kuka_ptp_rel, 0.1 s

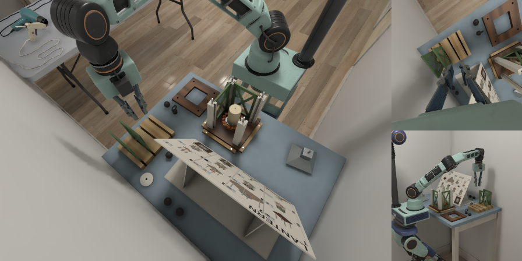R joints -128 -49 -106 67 -46 94 -65, 571 -154 232, -1 1 -100, -97 25 2, 22. Torso joints 284. Base. Camera 692 203 698, -33 -33 -88, -63 78 -6

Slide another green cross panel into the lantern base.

PTP_REL {A1 -1.98, A2 -2.11, A3 -0.56, A4 -3.74, A5 -1.63, A6 0.89, A7 -5.08}
